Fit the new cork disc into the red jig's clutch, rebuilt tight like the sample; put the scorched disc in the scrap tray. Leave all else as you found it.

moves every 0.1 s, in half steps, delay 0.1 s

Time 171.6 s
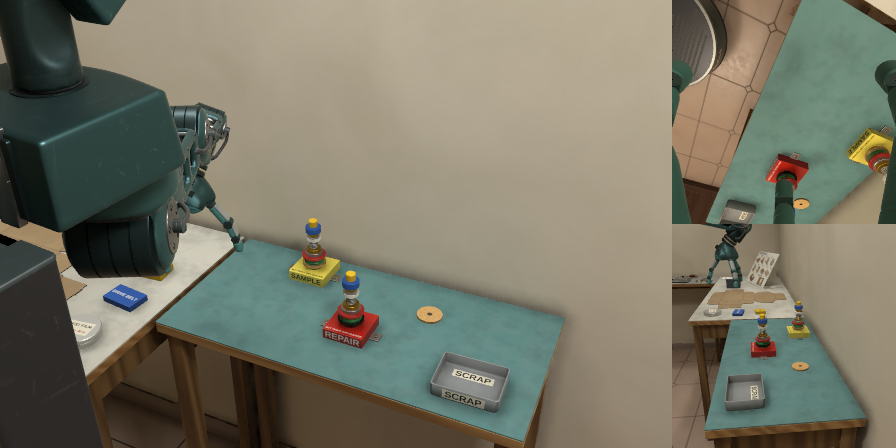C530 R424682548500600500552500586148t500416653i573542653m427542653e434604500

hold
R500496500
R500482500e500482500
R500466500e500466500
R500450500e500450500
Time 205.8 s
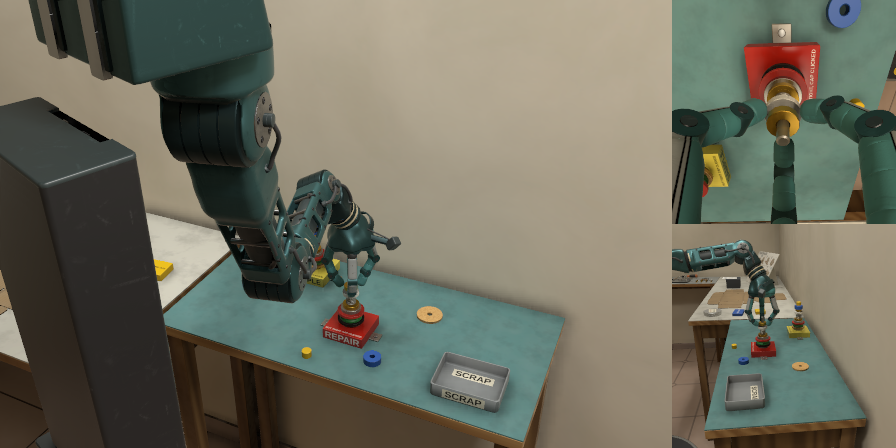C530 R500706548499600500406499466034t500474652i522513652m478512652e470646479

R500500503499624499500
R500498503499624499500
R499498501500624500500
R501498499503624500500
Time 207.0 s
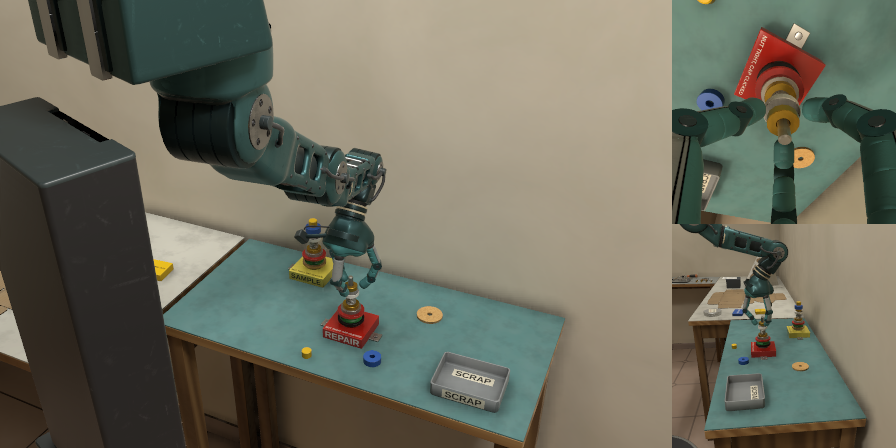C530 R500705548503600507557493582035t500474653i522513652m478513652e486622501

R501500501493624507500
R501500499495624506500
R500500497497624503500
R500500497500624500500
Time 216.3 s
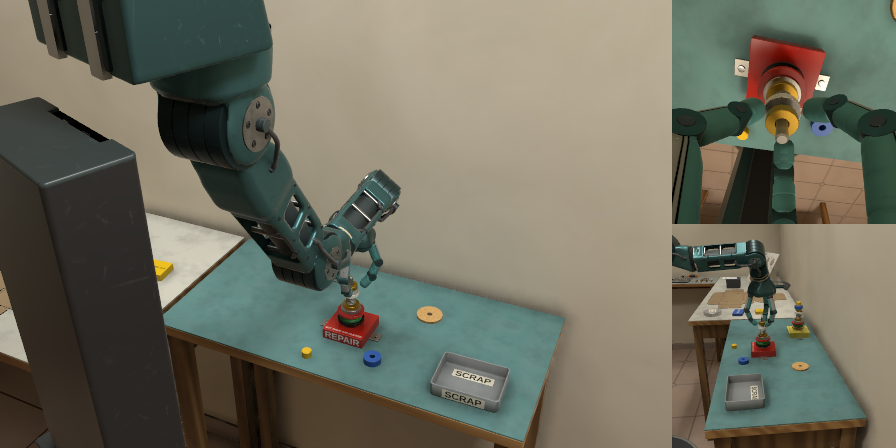C530 R500706548500600499553499415036t500474652i523513652m477513652e480647474

R497500500501616499500
R499500501503594500500
R499500501503568500500
R500500500500538500500
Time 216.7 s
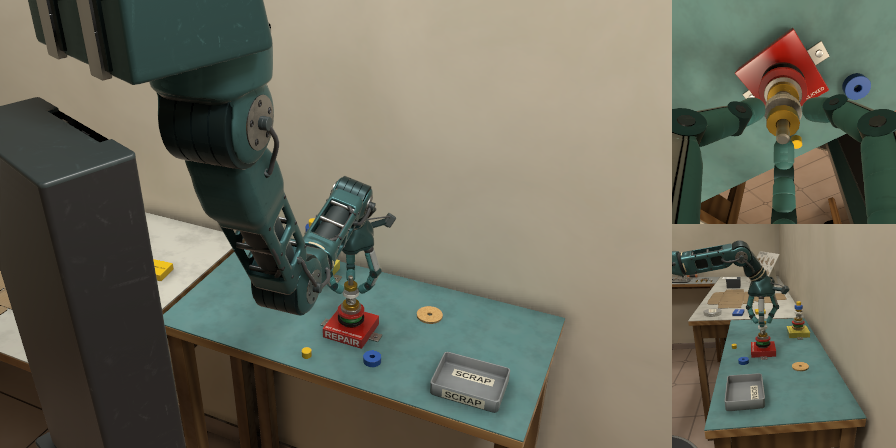C530 R500705548500600500489500401036t500474652i523513652m477513652e474650469

hold
hold
hold
Rt500505500i497498500m504497500
R500500500500498500500
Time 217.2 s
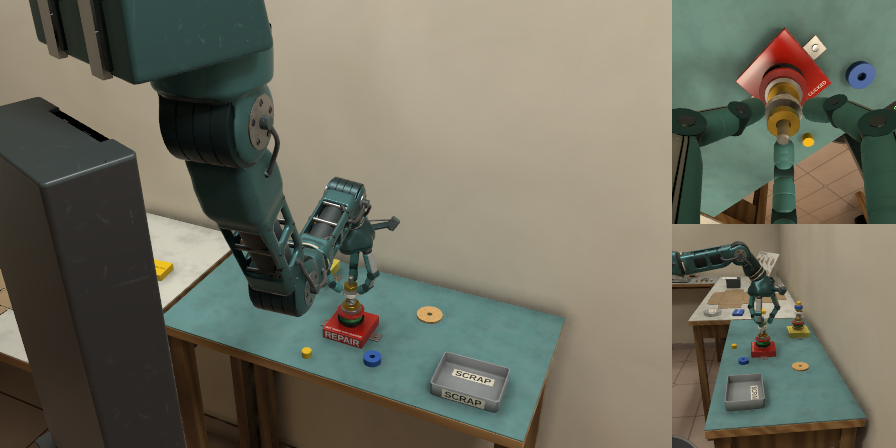C530 R500706548500600500483500402036t500474652i523513652m477513652e474650469

Ri497498500m505497500
R499500501500496500500t500505500i496498500m505497500
R497500500500492500500m505497500
R500500500500482500500t500499500i496498500m500500499
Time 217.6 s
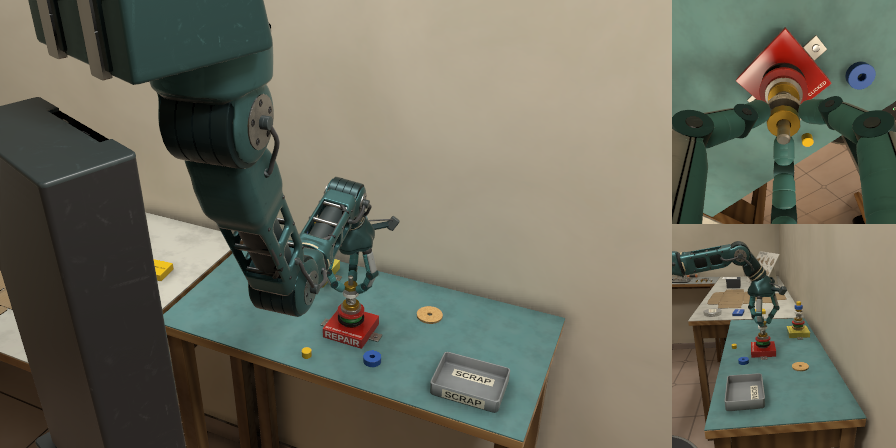C530 R500705548500600500485500401026t500479653i519511652m482510653e474650469

R501502499500448500500t500504498i495497498m506497497
R501502499500412500500t500512495i486492493m515491492
R500500500500388500500t500520490i479488487m523487486
R500498500500378500500t500521490i478487486m523486486
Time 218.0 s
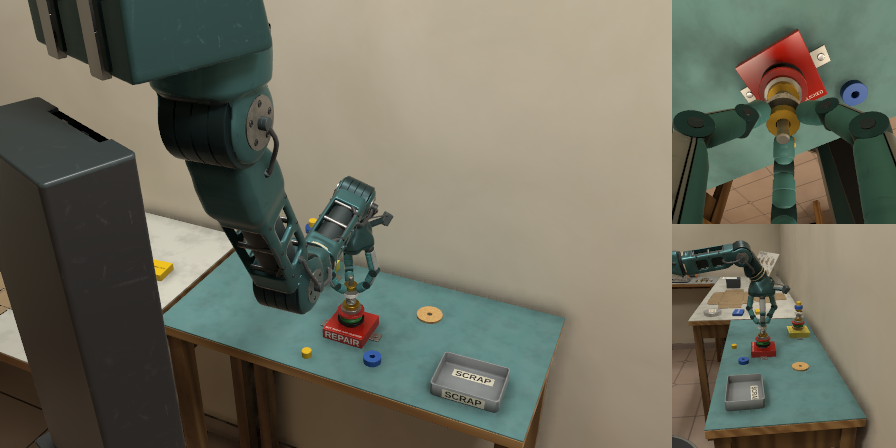C530 R500706548500600499528499404023t500479653i517510652m484509652e478648472

R501498501500374500500
R501498501500376500500t500520490
R499498501500376500500
R499498501500376500500
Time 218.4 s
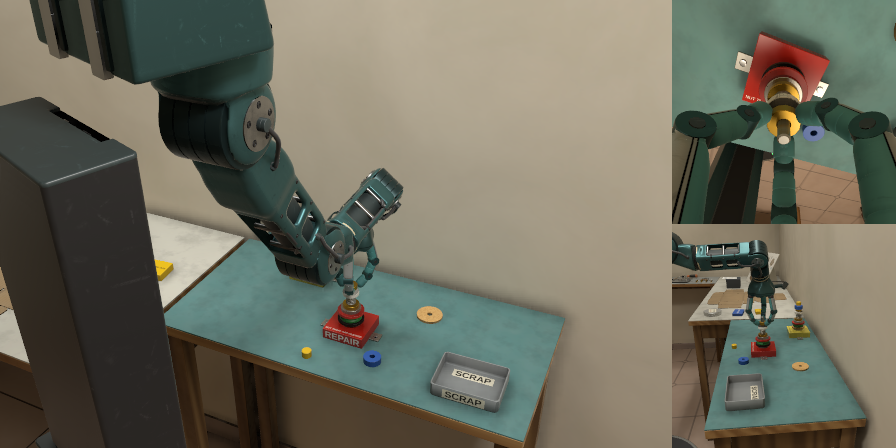C530 R500706548501600500587499450022t500480652i517510652m484509652e484642481

R499498501500376500500
R500498500501376499500
R499496499505374494500
R499496499508374491500
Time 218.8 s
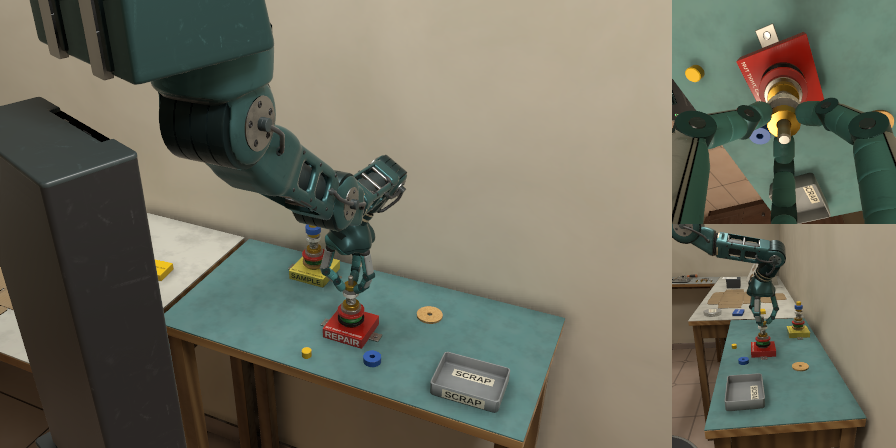C530 R500706548501600502590498544022t500480652i517510652m484509652e489624499

R497498500505376491500
R497498500503376491500
R497498500497376494500
R499498501493376496500
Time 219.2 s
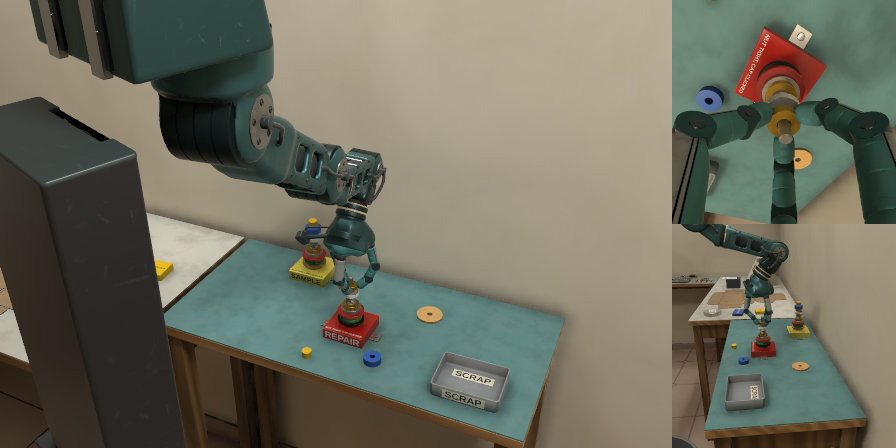C530 R500706548502600507523493597022t500481652i517510652m484509652e482622503

R499498501490374496500
R499498501491374497500
R499498501494374497500
R497498500499374499500
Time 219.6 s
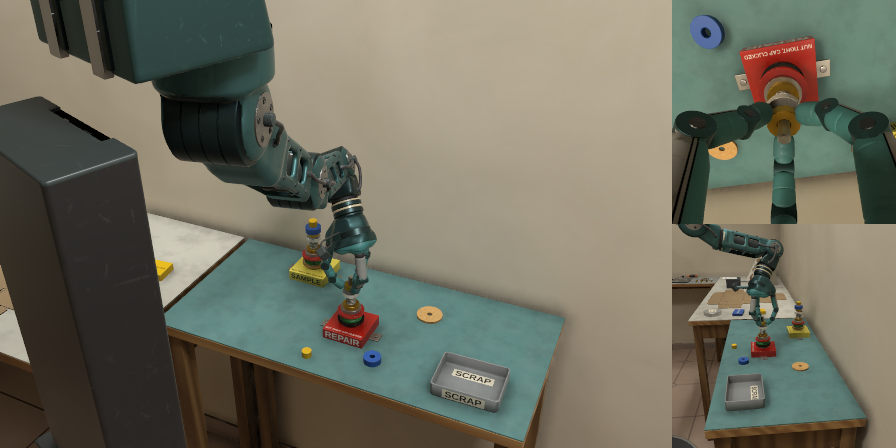C530 R500705548499600501440499580022t500481652i517510652m484509652e475630498

R499498499501374499500
R499498499503376500500i479487486m523486485
R499498499501374499500i479487486m523485485
R499496499503374500500i479486486m523485485
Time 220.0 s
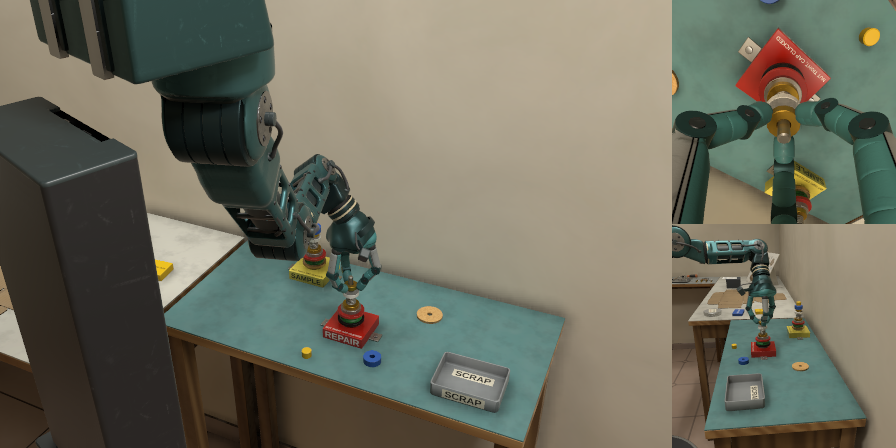C530 R500705548499600499401499516022t500481652i517510651m484509652e471641486

R499496499503376500500i479486486m522485485
R500496497503380500500i479486486m522485485
R501496499504400498500i479486486m522485485
R501496499506426500500i480486487m522485486
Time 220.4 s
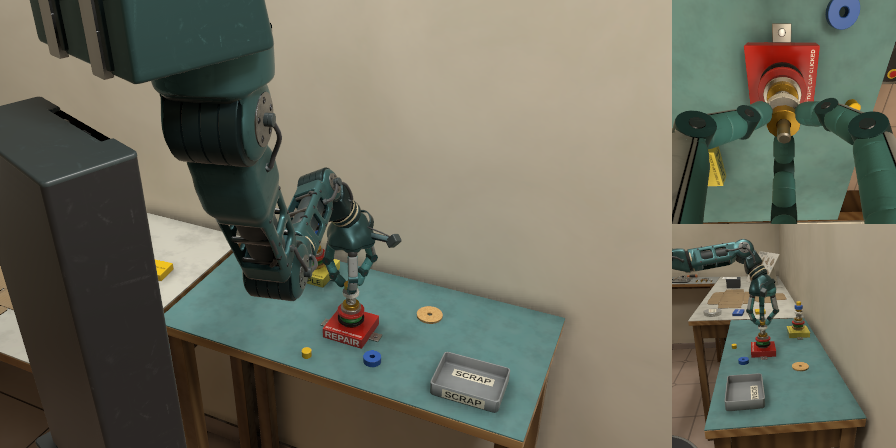C530 R500705548499600498430498429022t500480652i517510651m484509652e471650472

R501496499504456501500i479486486m522485485
Ri479486487m522485486
R500496500503496500500i480486487m522485486
Ri480486487m522485486
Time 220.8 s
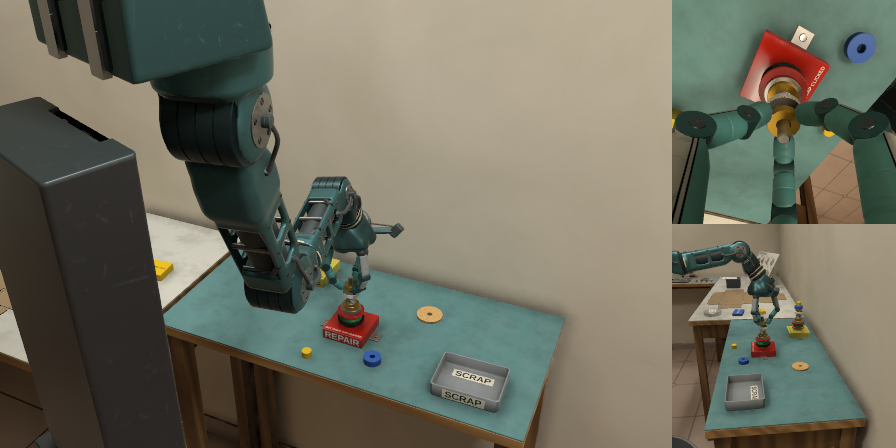C530 R500705548500600499451499413022t500481652i517510651m484509652e472650470

Rt500518491i481487488m520486487
Rt500508496i491494495m509494495
R500496500500502500500t500499500i500500501m500500501
R500496500500506500500i501500500m499500500
